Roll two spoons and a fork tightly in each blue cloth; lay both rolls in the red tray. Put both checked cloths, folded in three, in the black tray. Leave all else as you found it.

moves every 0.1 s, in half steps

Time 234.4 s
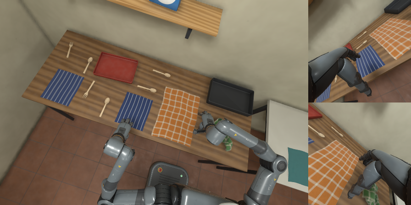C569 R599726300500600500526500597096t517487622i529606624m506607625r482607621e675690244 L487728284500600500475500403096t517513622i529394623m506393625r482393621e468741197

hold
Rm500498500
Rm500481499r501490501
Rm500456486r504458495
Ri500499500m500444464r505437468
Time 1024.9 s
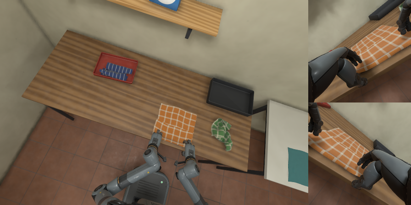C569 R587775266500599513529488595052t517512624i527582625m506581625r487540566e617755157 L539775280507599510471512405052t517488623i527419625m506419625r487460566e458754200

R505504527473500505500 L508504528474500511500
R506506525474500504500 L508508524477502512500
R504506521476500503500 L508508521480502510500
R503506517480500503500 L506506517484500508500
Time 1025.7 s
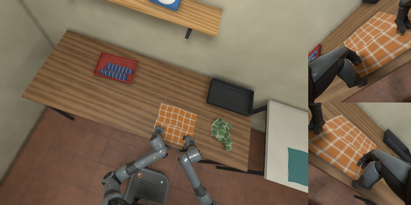C569 R588778272495599487529514595052t517512624i527582625m506581625r487540566e614755175 L541778287496599487470486405052t517488623i527419625m506419625r487460566e469754216

R500514500 L500516500
R500512500 L500512500
R500508500 L500508500
R500506500 L500506500
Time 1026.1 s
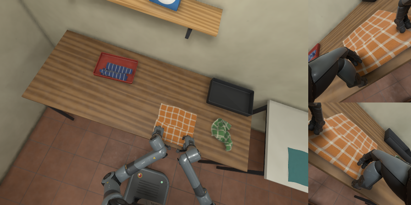C569 R588781272496599487529514595052t517512624i527582625m506581625r487540566e614755174 L541781287496599487470486405052t517488623i527419625m506419625r487460566e469754215

hold
hold
R500500496 L497500495
R498500489i500499500 L496500490
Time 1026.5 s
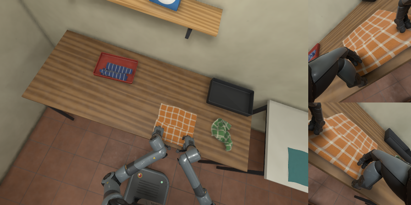C569 R588781272496599487529514595052t517512624i527582625m506581625r487540566e614755174 L541782286496599487471486405052t517488623i527419625m506419625r487460566e469755214

R497500483i500499499 L495500484i500500499
R495500480 L495500480
R495500480 L495500477
R495500480 L494500478
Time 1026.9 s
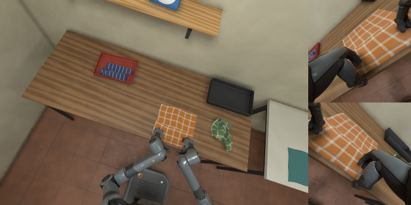C569 R587781268496599487529514595052t517513624i527580624m506581625r487540566e614755170 L540782283496599487471486405052t517488623i527419624m506419625r487460566e467755211

R495500480 L495500480
R494500478e507500484 L495500480i500500501e486498490
R494500478 L495500477
R495500480 L494500478
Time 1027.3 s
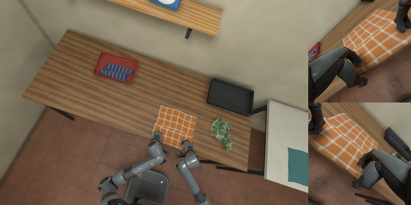C569 R586781263496599487529514595052t517513624i527581624m506581625r487540566e615756167 L539781278496599487470486405052t517488623i527419625m506419625r487460566e464755209

R496500482 L495500480
R495502484 L495500484
R495500489 L498500489
R497500492 L499500494
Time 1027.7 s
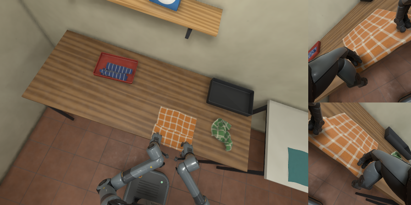C569 R585781260496599487529514595052t517513624i527581624m506581625r487540566e615756164 L538781274496599487471486405052t517488623i527419625m506419625r487460566e463755206

L500500496
hold
hold
hold
R499500498 L499500498
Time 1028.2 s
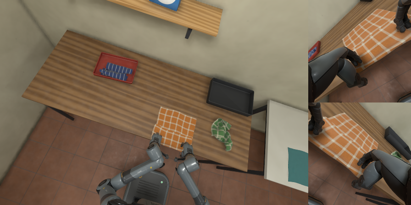C569 R584781260496599487529514595052t517513624i527581624m506581625r487540566e615756164 L538781274496599487470486405052t517488623i527419625m506419625r487460566e463755205

R500500496 L500500496
R499502494m500500499 L497500492
R497502492 L495500489
R496500490 L497500488
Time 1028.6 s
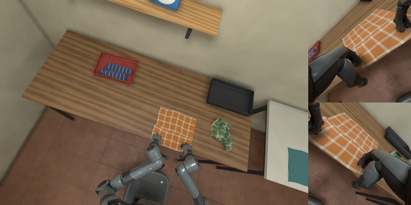C569 R584781258496599487529514595052t517513624i527581624m506581624r487540566e615756163 L537781272496599487470486405052t517488623i527419625m506419625r487460566e462755204

R497500492i500500501 L498502489
R499500494 L497502492
R500500496m500500501
L499500498
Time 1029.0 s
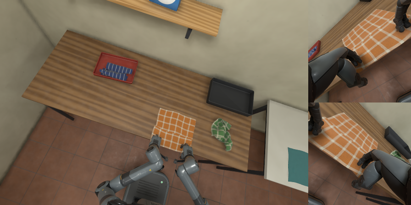C569 R584781257496599487529514595052t517513624i527581625m506581625r487540566e615756161 L537781271496599487470486405052t517488623i527419625m506419625r487460566e461755203

Li500500499
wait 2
R500496500 L500494500
R500490500i500500499 L500488500
R499484498504500500500 L500484500503500498500
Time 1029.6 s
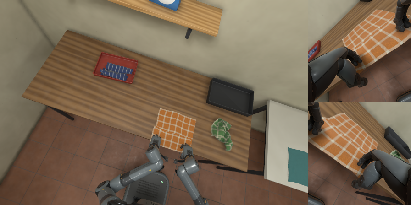C569 R584780257496599487529514595052t517513624i527581625m506581625r487540566e615756162 L537780271496599487471486405052t517488623i527419624m506419625r487460566e461755203

R501484497511500498500 L500484500508500495500i500500501
R501492494518500496500 L499490498518500491500
R501500494527500495500 L498500497526500489500
R499506494532500494500 L500504496529498489500
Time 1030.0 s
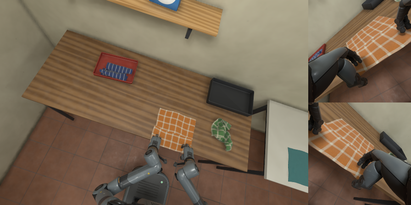C569 R584778257499600500529500596052t517513624i527581624m506581625r487540566e616755155 L537779271502600499470499405052t517488623i527419625m506419625r487460566e457754198

R499506494532500494500 L501506497530498488500
R500508493531500493500 L501508497530500488500
R500512493531500493500 L498510497529500487500
R499514494532500494500e507484451 L497512495528500488500e475482452
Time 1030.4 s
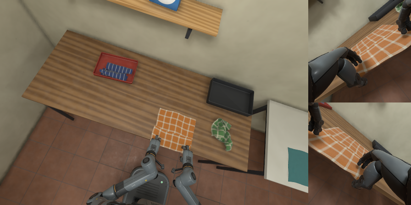C569 R584780256504597523529477593052t517513624i527581624m506581625r487540566e617752143 L537780271510597521471523407052t517488623i527419625m506419625r487460566e452751188

R499514494532498494500 L497514495529500489500e480484453
R499514491530498495500 L497514495530500488500
R499514491530500495500 L497514495530500488500
R500514496531500493500 L496512498530502488500
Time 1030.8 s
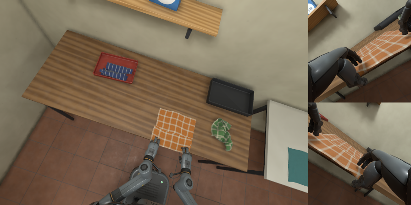C569 R584783255507589545527455585052t517513624i527581624m506581625r487540566e617749134 L537782270518589541474545414052t517488623i527419625m506419625r487460566e449748177

R500514500531498493500 L497512499530502488500
R500516504531498493500 L500516504530502488500e505496478
R503518508531498493500 L504518510529502489500e490498514
R504514514526498493500 L504516514524502490500e478500540
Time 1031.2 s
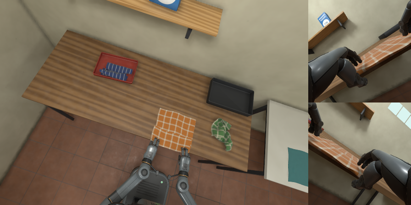C569 R584785256511578561523438575052t517513624i527581624m506581625r487540566e618748133 L537785271525578557477562425052t517488623i527419625m506419625r487460566e450747172

R504510518521498496500 L504510518520502490500e478502549
R505504523513498499500 L505504523513500494500
R508500524506500499500 L508500524508500497500
R506490517504500500500 L506490517
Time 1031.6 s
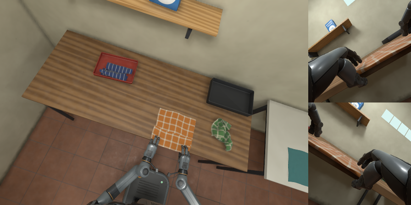C569 R585787261513569571520428566052t517513624i527581624m506581625r487540566e621749138 L538787276530569566480572434052t517488623i527419625m506419625r487460566e448749180

R503484512 L503482512502500499500
R501476506 L500476504
R501474502 L500474500
R500472500 L500472500
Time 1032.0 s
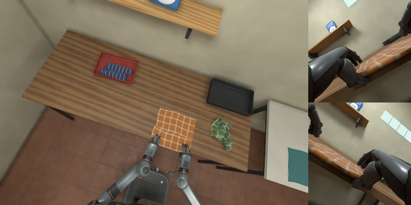C569 R586783263513568572520427565052t517513624i527581624m506581625r487540566e621749138 L539783277530568567480573435052t517488623i527419625m506419625r487460566e449749180

R500474500 L499472503
R501476502 L499476503
R502480503 L501482502
R499486503 L501486502
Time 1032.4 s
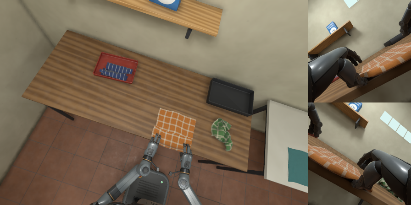C569 R586777263513568572520427565052t517513624i527581624m506581625r487540566e620749137 L539777278530568567480573435052t517488623i527419625m506419625r487460566e450749177

R498490501 L501490502
hold
hold
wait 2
R502502499t500501500i500498501m500498500 L500502500t500498500i500501500m500502500
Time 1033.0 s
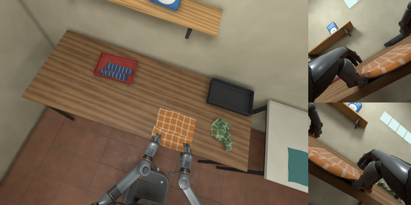C569 R586776263513568572520427565052t517513624i527581624m506581625r487540566e620749137 L539776278530568567480573435052t517488623i527419625m506419625r487460566e450749177

R501504497t500504500i500495501m500494500 L499504498t500495500i500505500m500505500
R499506498 L499504498m500505500
R498506497498500501500t500505500i500495500m500494500 L499504498498500501500t500495500i500505500m500505500
R498504497t500505500i499494500m500494500 L498506497t500496500i499506500m500505500
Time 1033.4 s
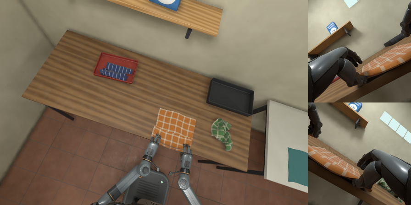C569 R586777263513568572520427565043t517516624i526576625m506575625r487540566e620749137 L539777278530568567480573434043t517483623i526424625m506424625r487460566e450749177

R500504496497500499500i499494500m500494500 L498506497t500496500i499507500m500505500
R501504497t500504500i499494500m500494500 L500506496t500496500i499506500m500505500
R499504498t500505500i499493500m500494500 L501504497498500501500t500496500i499507499m500505500
R498506497t500505500i499493500m500494500 L499504498t500496500i499507499m500505500
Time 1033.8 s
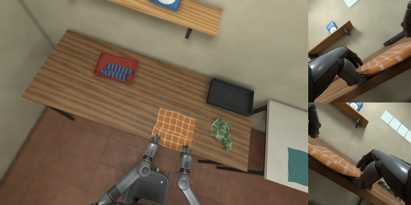C569 R586778262513569571520428566031t517521624i525569625m506568625r487540566e620749136 L539778277529569566479572434031t517479624i525431625m506430625r487460566e450749177

R498504497498500501500t500505500i499493500m500494500 L499504498t500496500i499506500m500505500
R498504497t500506500i499493500m500494500 L498506497t500496500i500504500m500505500
R499504498t500506500i499493500m500494500 L498506497497500499500t500496500i500504500m500505500
R500506496t500506500i499493500m500494500 L498504497t500495500i499505500m500505500
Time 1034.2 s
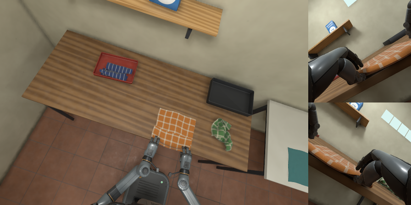C569 R585779261513570571521429567016t517528624i525560625m506560625r487540566e620749136 L538779277529570565479571433020t517474624i525438625m506436625r487460566e449748176

R500506496498500501500t500506499i499493499m500494499 L501504497t500495500i500505500m500505500
Rt500506499i499492499m500494499 L501504497t500495500i500505500m500505500
R499504498t500506500i499493500m500494500 L498504497t500495500i499506500m500505500
R498504497i500495499m500495500 L498504497t500495500m500505500
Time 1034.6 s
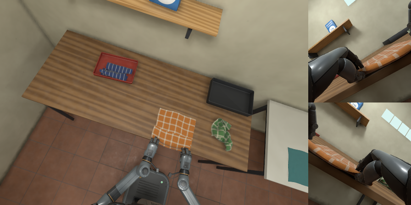C569 R585780261512570570521429567003t517534623i524552625m506554624r487540566e620749135 L538780276529570565480571433010t517469624i524443625m506442625r487460566e449748176

R499506494t500504500i500496499m500495500 L500506496t500495500i499506500m500505500
Rt500505500m500495500 Lt500495500i499506499m500506500
Rt501508498i500496499m500497498 Lt500495500m500506500
Rt501512497i499493498m500495497r500500497 L500500500t500494500m500506500
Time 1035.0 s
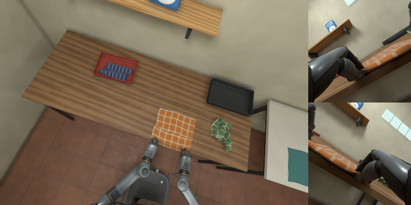C569 R585781260512570570521429567000t517534625i524551625m506551626r487540566e620748135 L538781275529570565479571433001t517465624i524448625m506448626r487460566e449748176

Rt501513496m500494496 Lt500495499m500502499
Rr500500497 Lt501490497i499507498m500505497r500500499
Rr500500497 Lt501487496i499509497m500506496r500500497
Rr500500497
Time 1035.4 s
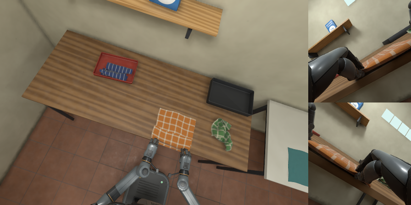C569 R585781260512570570521429567000t516534624i524550625m506551625r487540563e620748135 L538781275529570565480571433000t516465625i524449625m506449625r487460565e449748176

Rr500500497 Lr500500497
Rr500500497 Lr500500497
hold
Rr500501497 Lr500500497
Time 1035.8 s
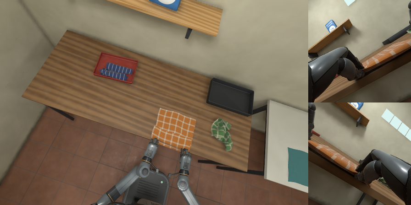C569 R585781260512570570521429567000t516534624i524550625m506551625r487541559e620748135 L538781275529570565480571433000t516465625i524449625m506449625r487460562e449748176

R500494500 L500494500r500500497
R499486503 L500486500
R500478504r500501499 L499478503r500499498
R500474504 L500472504r500499498
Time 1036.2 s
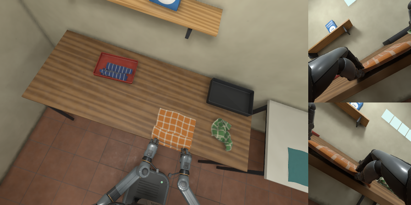C569 R585778261512570570521429567000t516534624i524550625m506551625r487542557e619748135 L538778276529570565480571433000t516465625i524449625m506449625r487459559e449748175

R501472506r500501499 L501470506e516504481
R503470508 L501470506r500499499e517504482
R503470508498500501500 L503470508498500501500e518504487
R504470510 L502472511r500499499
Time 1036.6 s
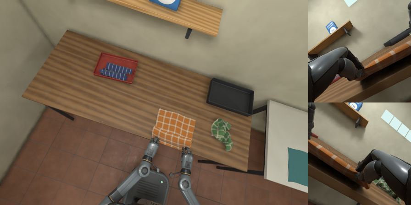C569 R585772262512571570521430568000t516534624i524550625m506551625r486543556e618749135 L539772277529571564479571432000t516465625i524449625m506449625r487458557e452749172

R503470512497500499500 L502472511498500501500
R503470512497500499500 L503472512497500502500
R503472512 L505470511
R503472512498500501500 L505472511498500501500
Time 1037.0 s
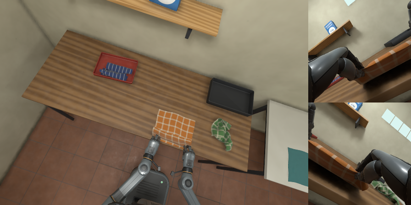C569 R586766265512572568521431569000t516534624i524550625m506551625r486543556e617750136 L539766280529572563478569431000t516465625i524449625m506449625r486457556e455750172

R503472512497500502500 L505474511496500500500
R503472512 L503472512
R502476511 L502476511498500501500
R503480508497500499500 L503478508498500501500
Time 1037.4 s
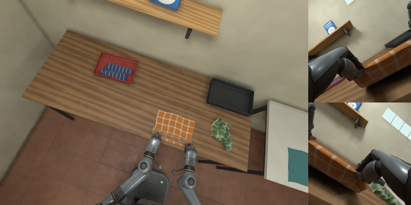C569 R587760267511573567522432570000t516534624i524550625m506551625r486543556e617751138 L540760282528573562478568430000t516465625i524449625m506449625r486457556e455751176

R503484505 L501484506
R500488504 L502490503
R502494503500502500500 L501496502
R501498502
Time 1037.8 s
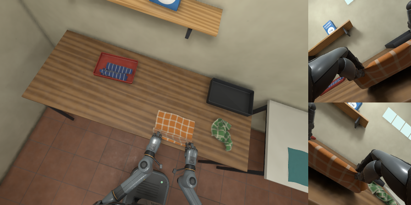C569 R587758268512574566522433571000t516534624i524550625m506551625r486543556e617751140 L540758283528574561478567429000t516465625i524449625m506449626r486457556e455751179

hold
hold
hold
R500490504 L500490504
R504480510 L502478511
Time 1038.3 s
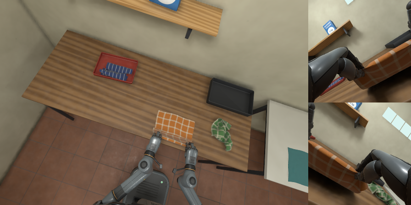C569 R587757269512574566522433571000t516534624i524550625m506551625r486543556e616752141 L540757283528574561478567429000t516465625i524449625m506449626r486457556e455752179

R505466516 L505464516
R505456520503500501500e512506530 L505456520502500499500
R506452522 L506452522
R506452522502500499500 L506452522503500501500
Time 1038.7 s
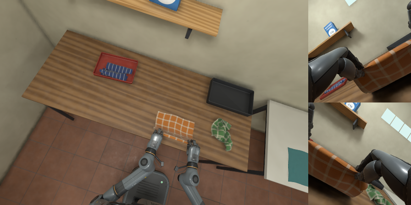C569 R589749273512573567522432570000t516534624i524550625m506551625r486543556e618753147 L541748288529573562478568430000t516465625i524449625m506449626r486457556e455753187

R505450523502500499500 L506450522
R505450523503500498500 L506452522502500499500e503502547
R506450522 L506452522503500498500e504500549
R506452522502500499500 L506452522e507500545
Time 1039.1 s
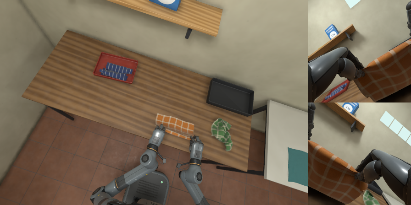C569 R590738278512572568521431569000t516534624i524550625m506551625r486543556e619754155 L543738293529572563479569431000t516465625i524449625m506449626r486457556e456754197

R506452522504500500500 L505450520504500500500
R505450520 L505450520504500500500
R505450520504500500500 L505452520504500500500
R505450520505500497500 L505452520503500498500
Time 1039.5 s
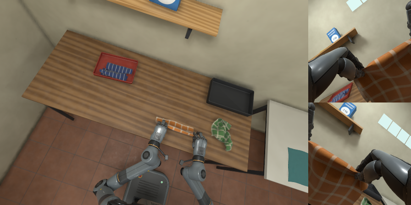C569 R591727282512570570521429567000t516534624i524550625m506551625r486543556e620754164 L544727297529570565479571433000t516465625i524449625m506449626r486457556e459753206

R505452520505500497500e510494543 L505452520503500498500
R506450517504500500500e510492543 L506450517504500500500
R505450516504500500500e505492542 L505448516506500499500
R503448512504500500500e502492541 L503448512
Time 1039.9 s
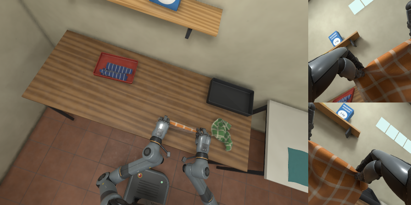C569 R592718286513568572520427565000t516534624i524550625m506551625r486543556e621752173 L545718301530568567480573435000t516465625i524449625m506449625r486457556e462752215

R501448506504500500500e503492538 L501448506503500498500
R501446502503500498500e502490537 L501446502504500500500
R501446497503500498500e502490537 L500446496504500500500
R499446494e501490535 L497448492
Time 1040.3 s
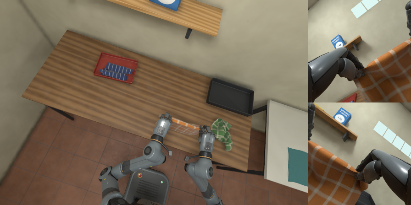C569 R593706288514566574519425563000t516534624i524550625m506551625r486543556e622750181 L546706303530566569480575437000t516465625i524449625m506449625r486457556e465750223

R497454492503500501500e500490531 L497454492502500499500
R499462494502500499500 L499462494502500499500
R500472496502500499500 L500472496502500499500
R498480497 L499480498
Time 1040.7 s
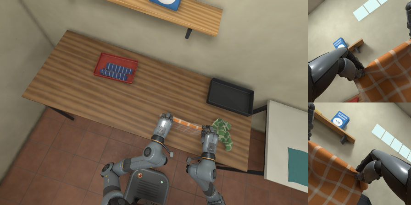C569 R592697286514564575519424562000t516534624i524550625m506551625r486543556e622748187 L545697301531564570481576438000t516465625i524449625m506449625r486457556e468749228

R499490498 L499490498
hold
hold
hold
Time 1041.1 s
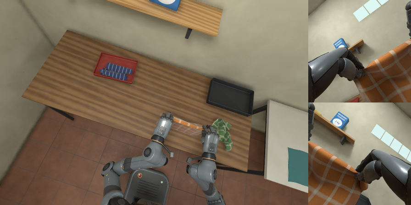C569 R592695286514564575519424562000t516534624i524550625m506551625r486543556e622748188 L545695301531564570481576438000t516465625i524449625m506449625r486457556e468748229

hold
B501500494
B503500485
B505500473
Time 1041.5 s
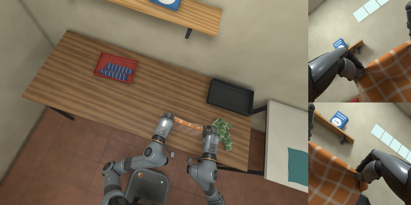C569 R594695286515564575520424561000t516534624i524550625m506551625r486543556e622748187 L547695301532564570480576439000t516465625i524449625m506449625r486457556e469748231

R504502500 L504500502 B506500463
B508500454
R503500498 B510500447
L502500499 B511499440
